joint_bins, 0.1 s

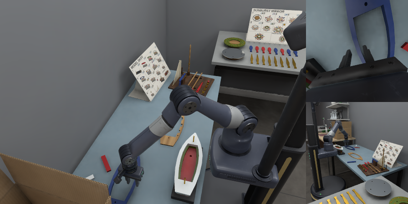R joints -33 60 67 0 53 126, 526 298 792, 0 0 -100, 100 -6 0, 37. Torso joints 478. Base. Camera 237 832 1788, 23 -74 -64, -97 -26 -4

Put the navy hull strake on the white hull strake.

128 130 128 128 126 128 86 128 128 128 128
